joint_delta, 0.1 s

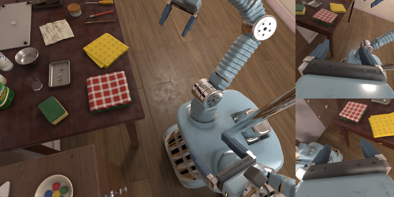R joints -1 -42 -21 92 9 92 123, 204 -400 922, 65 42 -63, 54 -84 -1, 94. L joints -37 -21 -8 109 31 67 119, 291 50 925, 11 -87 -47, -99 -13 1, 94. Torso joints 204. Camera 482 69 1384, -16 -41 -90, -94 33 2

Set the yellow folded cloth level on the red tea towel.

R500500499500500500500500 L500501500500500500500500
